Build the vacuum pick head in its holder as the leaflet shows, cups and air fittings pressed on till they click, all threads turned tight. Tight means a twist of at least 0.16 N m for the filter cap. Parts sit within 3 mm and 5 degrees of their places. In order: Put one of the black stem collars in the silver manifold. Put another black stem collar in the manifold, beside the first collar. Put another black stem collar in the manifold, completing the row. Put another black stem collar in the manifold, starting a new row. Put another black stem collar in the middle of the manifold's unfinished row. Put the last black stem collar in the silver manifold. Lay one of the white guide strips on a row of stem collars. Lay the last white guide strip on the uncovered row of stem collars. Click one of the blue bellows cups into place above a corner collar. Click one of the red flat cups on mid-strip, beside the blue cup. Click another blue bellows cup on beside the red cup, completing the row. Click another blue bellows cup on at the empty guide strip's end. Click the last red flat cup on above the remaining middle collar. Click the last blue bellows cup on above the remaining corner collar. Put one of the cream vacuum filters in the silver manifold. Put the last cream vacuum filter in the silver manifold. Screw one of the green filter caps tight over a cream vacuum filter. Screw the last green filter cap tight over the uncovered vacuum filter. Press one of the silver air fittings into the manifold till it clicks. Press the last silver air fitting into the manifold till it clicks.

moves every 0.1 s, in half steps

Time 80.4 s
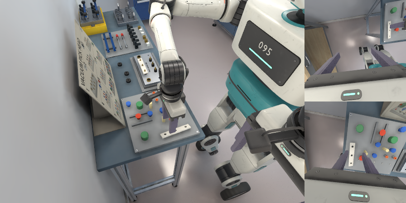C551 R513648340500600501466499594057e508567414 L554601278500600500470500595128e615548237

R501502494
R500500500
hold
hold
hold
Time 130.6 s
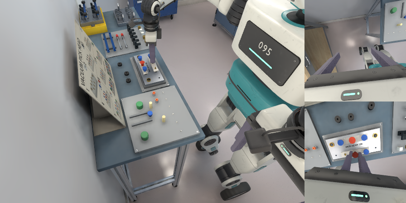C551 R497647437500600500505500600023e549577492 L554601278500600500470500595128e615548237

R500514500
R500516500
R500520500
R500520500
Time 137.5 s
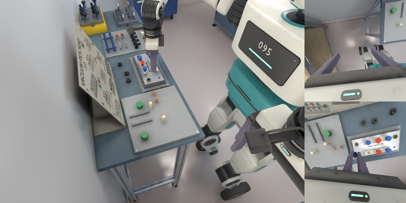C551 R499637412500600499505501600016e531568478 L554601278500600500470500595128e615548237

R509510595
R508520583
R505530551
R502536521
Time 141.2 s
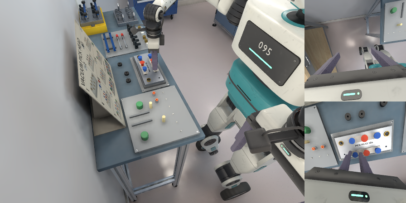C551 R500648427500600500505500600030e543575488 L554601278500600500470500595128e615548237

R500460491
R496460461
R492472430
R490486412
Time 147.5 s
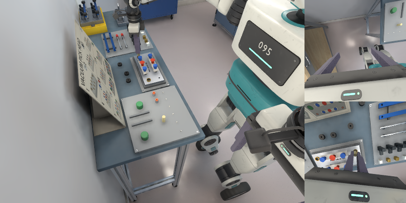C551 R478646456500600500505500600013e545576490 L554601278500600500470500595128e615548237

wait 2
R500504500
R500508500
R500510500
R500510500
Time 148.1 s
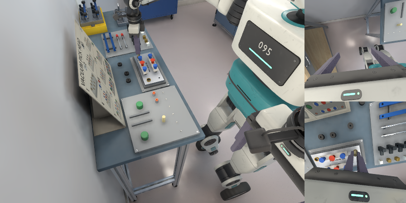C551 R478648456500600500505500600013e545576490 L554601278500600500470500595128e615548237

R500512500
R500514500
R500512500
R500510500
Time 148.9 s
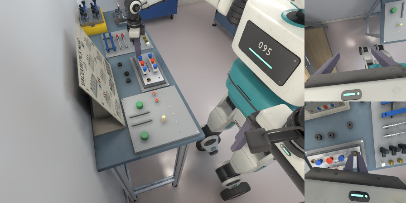C551 R478653456500600500505500600013e545577489 L554601278500600500470500595128e615548237

hold
hold
hold
hold
hold
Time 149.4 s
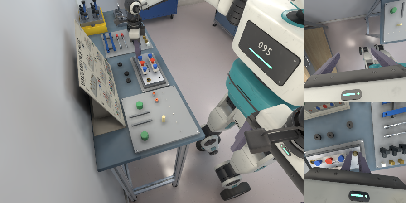C551 R478654456500600500505500600024e545577489 L554601278500600500470500595128e615548237

R500478500
R502454496
R507438481
R510434463e495482496
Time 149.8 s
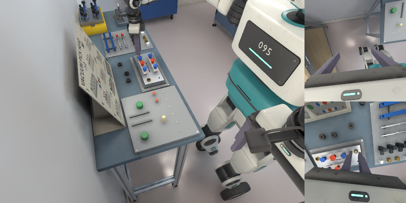C551 R478645455500600500505500600024e545576490 L554601278500600500470500595128e615548237

R518458436e485478489
R527486413e475482482
R529500403e472488480
R530502401
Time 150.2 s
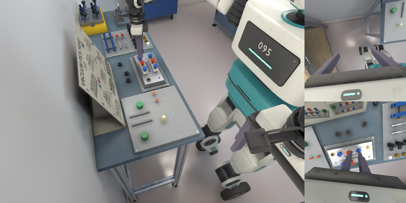C551 R483639438499600500505500600024e540572486 L554601278500600500470500595128e615548237

R530502401
R530500401
R530502401
R527502402
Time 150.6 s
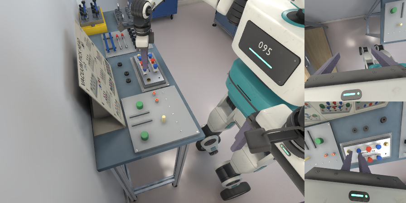C551 R489640418500600501505499600024e531570478 L554601278500600500470500595128e615548237

R527500402e454480446
R530500401e455478440
R530500401e456480433
R529502403
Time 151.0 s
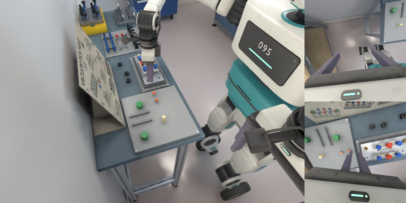C551 R496640394500600501505499600024e520565464 L554601278500600500470500595128e615548237

R529502403
R529502403
R529506403
R528512405
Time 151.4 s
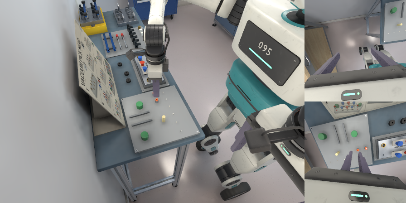C551 R502641373500600501505499600024e512563446 L554601278500600500470500595128e615548237

R526522409e479500416
R523528416e485504418
R518528438
R512522459
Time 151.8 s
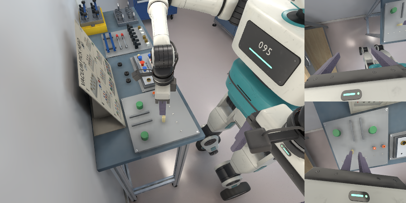C551 R507646355500600501505499600024e508565428 L554601278500600500470500595128e615548237

R507514481
hold
hold
hold
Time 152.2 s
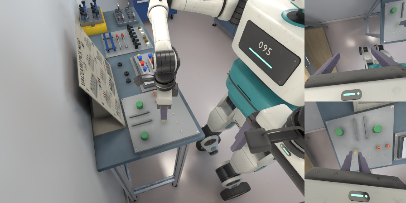C551 R508648352500600500505500600024e508566426 L554601278500600500470500595128e615548237

hold
R500512500
R500522500
R500524500
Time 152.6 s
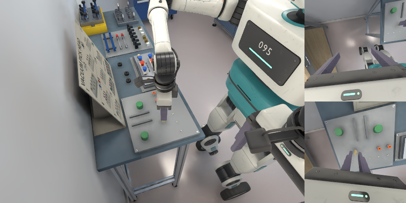C551 R508650352500600500505500600024e508567426 L554601278500600500470500595128e615548237

R500520500
R500512500
hold
hold
R500500500500500500485
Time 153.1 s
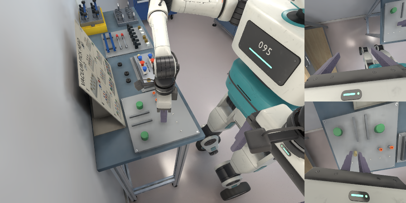C551 R508653352500600500505500600024e507568426 L554601278500600500470500595128e615548237

hold
hold
hold
hold
hold
R500500500500500500496
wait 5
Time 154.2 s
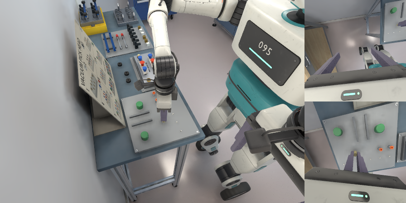C551 R508653352500600500505500600013e507568426 L554601278500600500470500595128e615548237

R500478500
R500452500
R499428502
R498418510
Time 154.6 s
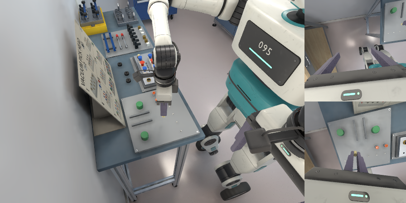C551 R508641353500600500505500600013e508564427 L554601278500600500470500595128e615548237

R490432542e513462543
R480458572
R474482589
R472494595
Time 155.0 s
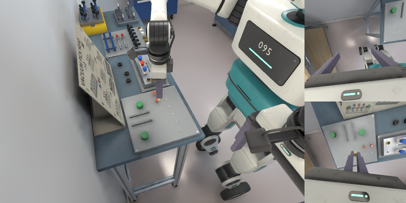C551 R504633366500600499505501600013e512559441 L554601278500600500470500595128e615548237

R473500598
R473502598
R473502598
R470500599e540512576
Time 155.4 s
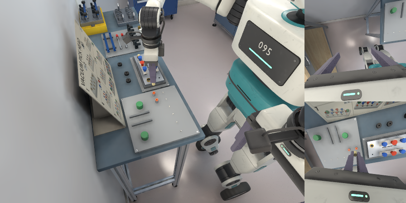C551 R498633388500600499505501600013e518563461 L554601278500600500470500595128e615548237

R471500597e544508571
R473508593
R479534574
R486558549
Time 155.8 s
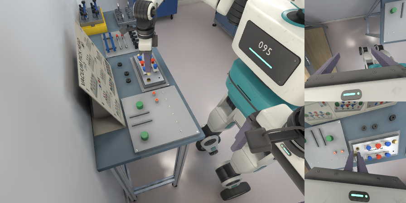C551 R492638408500600500505500600013e527567474 L554601278500600500470500595128e615548237

R494558523
R497544505
R500524500
hold
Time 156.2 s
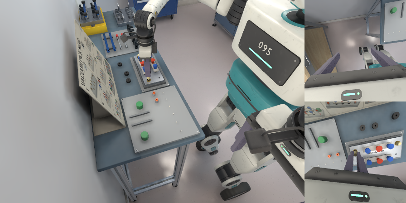C551 R492646410500600500505500600013e528571476 L554601278500600500470500595128e615548237

hold
hold
R498502499
R500504500
R500508500
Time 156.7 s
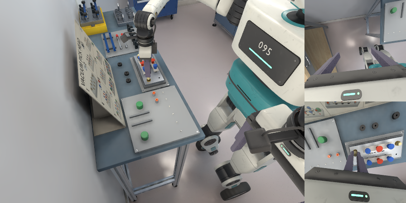C551 R492647410500600500505500600013e528571476 L554601278500600500470500595128e615548237

R500510500
R500512500
R501512498
R501510498
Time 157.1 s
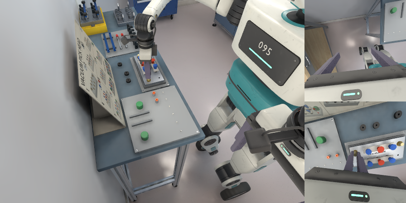C551 R492649410500600500505500600013e528572475 L554601278500600500470500595128e615548237

R500510500
R500512500
R500512500
R500512500
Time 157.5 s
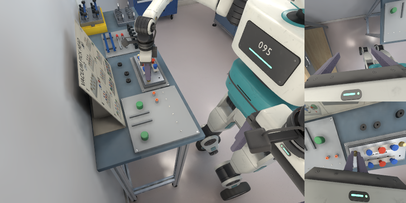C551 R492652410500600500505500600013e527573475 L554601278500600500470500595128e615548237

R500512500
R500510500500500500511
hold
hold
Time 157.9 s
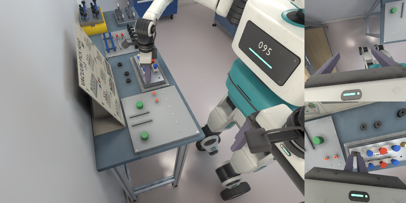C551 R492654410500600500505500600013e527573475 L554601278500600500470500595128e615548237

hold
hold
hold
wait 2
R500478500
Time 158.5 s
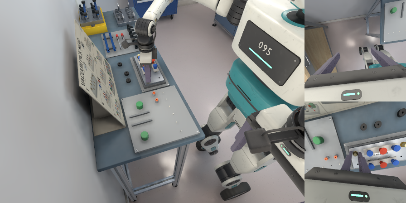C551 R492654410500600500505500600024e527573475 L554601278500600500470500595128e615548237

R501456498500500500516
R496440485e495474491
R492436465e483466475
R483458437
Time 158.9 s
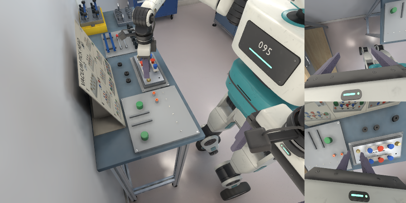C551 R491640405500600500505500600040e526568473 L554601278500600500470500595128e615548237

R477488415
R475508405
R475516405
R477524410
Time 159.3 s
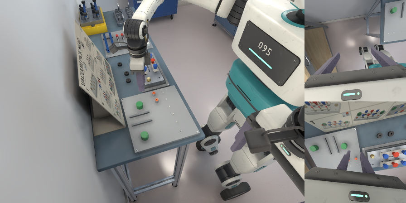C551 R485642384501600501505499600040e515566455 L554601278500600500470500595128e615548237

R479530420
R484530440
R490524460
R494512480
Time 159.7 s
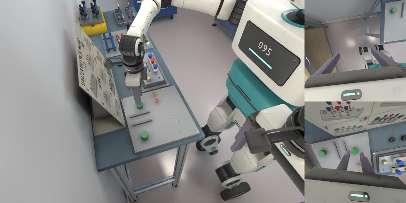C551 R482648372501600501505499600040e510569442 L553601278500600500470500595128e615548237

hold
hold
hold
hold
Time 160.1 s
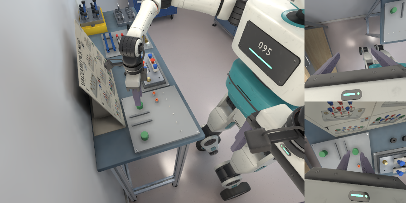C551 R482648372500600500505500600040e509569441 L554601278500600500470500595128e615548237

R499514502
R499528502
R499534502e499506497
R500534500e498506495
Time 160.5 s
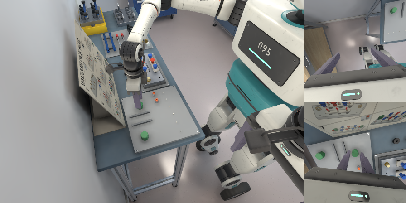C551 R482654372500600500505500600040e509571441 L554601278500600500470500595128e615548237

R501528498e498514499
R503522499e498512499
R500510500
hold
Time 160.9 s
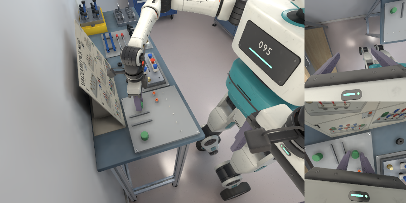C551 R482657372500600500505500600040e509573440 L554601278500600500470500595128e615548237

R500500500
R500500500500500500481
hold
hold
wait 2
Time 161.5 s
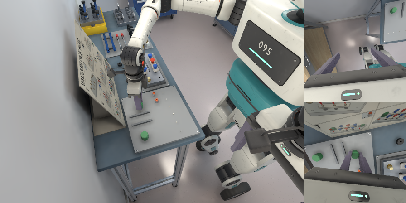C551 R482657372500600500505500600029e509573440 L554601278500600500470500595128e615548237

hold
hold
R500500500500500500492
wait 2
R500474500
R499446502
R499420506
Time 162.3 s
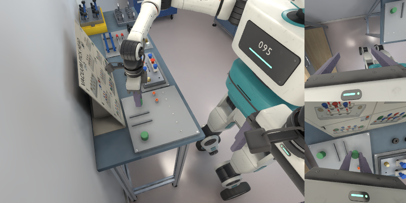C551 R482650373500600500505500600029e509570441 L554601278500600500470500595128e615548237

R500412520
R497434556500496500500
R496468591500492500500
R495490608501492498500
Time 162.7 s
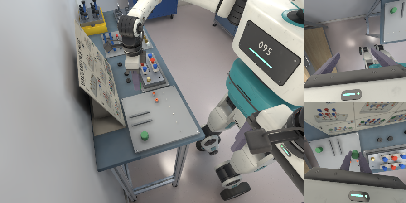C551 R481638387499600499501501600029e514566452 L554601278500600500470500595128e615548237

R493498611501492498500e541504583
R493502611501492498500e546504578
R494500609502492501500
R496500610502492501500
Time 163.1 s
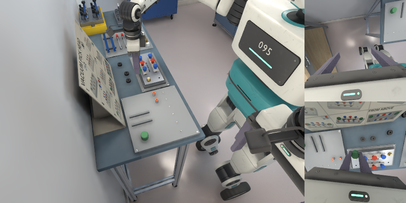C551 R480638411499600499495501600029e524567470 L554601278500600500470500595128e615548237

R494500609503492499500
R494500609503492499500
R494500609500492500500
R493500611500492500500
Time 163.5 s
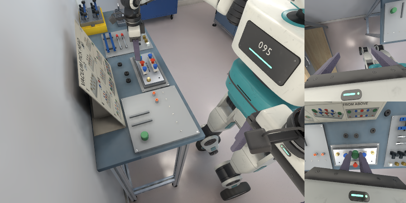C551 R479638436500600499489501599029e536572483 L554601278500600500470500595128e615548237

R492504609502492501500
R494518599503492499500
R495532583503492499500
R496542551
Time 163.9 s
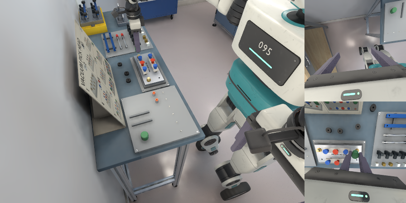C551 R478643456501600500483501598029e544576489 L554601278500600500470500595128e615548237

R498544519
R501528503
R501510498
hold
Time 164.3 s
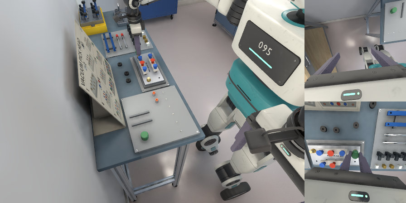C551 R478647457500600500483500598029e545577490 L553601278500600500470500595128e615548237

R500500500
hold
R500502500
R500508500
R500518500
R500524500
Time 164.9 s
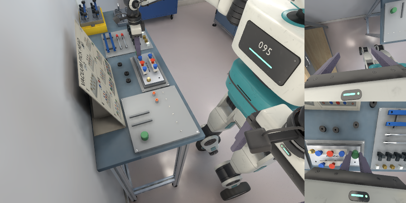C551 R478650457500600500483500598029e545577490 L554601278500600500470500595128e615548237

R500520500
R498512499499506502500
R500506500499544502500
R500502500500586500500e501494498
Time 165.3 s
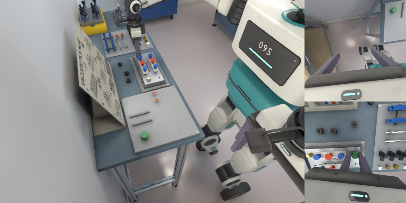C551 R478652457500600500497500600029e545578490 L554601278500600500470500595128e615548237

R500502500500604500500
R500502500500606500500
R500502500498606499500
R500502500500608500500
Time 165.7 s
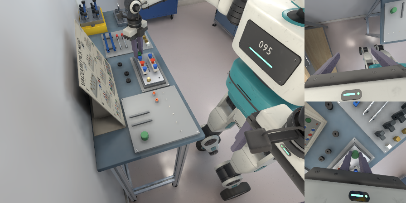C551 R478652457500600500569500572029e545577490 L554601278500600500470500595128e615547237

R500502500500608500500
R500502500500606500500
R500502500500606500500e500494500 Le499500502
R500502500499608502500
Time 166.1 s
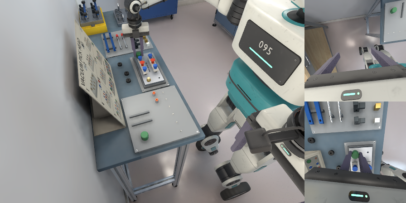C551 R478652457500600500600500499029e545577489 L554601278500600500470500595128e615547237

R500502500500608500500
R498502499500606500500
R498502499499606502500
R498502499499608502500
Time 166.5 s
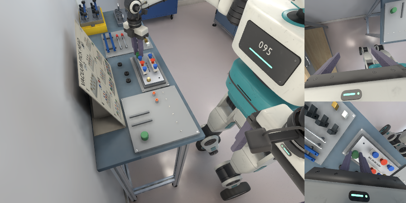C551 R478653457500600500568500427029e545577489 L554601278500600500470500595128e615548237

R498502499500608500500
R498502499500606500500
R498502499499606502500e503496499
R498502499499608502500
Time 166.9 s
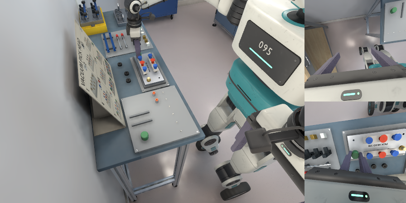C551 R478653457500600500493500400029e545577490 L554600278500600500470500595128e615547237

R498502499500608500500
R498502499500606500500
R498502499500606500500
R498502499500608500500
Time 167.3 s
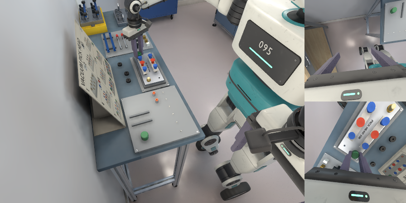C551 R478653457500600500423500437029e545577489 L554601278500600500470500595128e615547237

R500502500500608500500e501496498
R500502500500606500500
R500502500500606500500
R500502500500608500500
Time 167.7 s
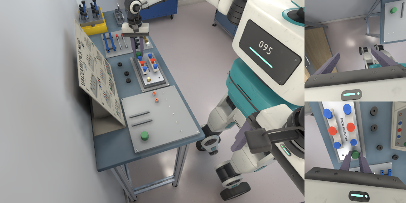C551 R478653456500600500401500513029e545577490 L554601278500600500470500595128e615547237

R500502500500608500500
R500502500500600500500
R500502500500562500500
hold
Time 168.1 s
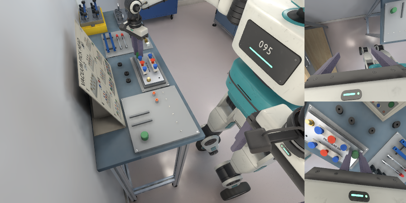C551 R478653457500600500431500572029e545577490 L554601278500600500470500595128e615547237

hold
hold
R500502500500500500510
R500502500500500500507
hold
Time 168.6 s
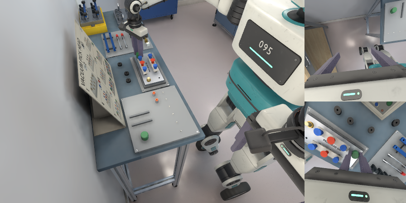C551 R478653457500600500432500573039e545577490 L554601278500600500470500595128e615547237

hold
R500500500500474500500
R500498500500430500500
R500498500500400500500
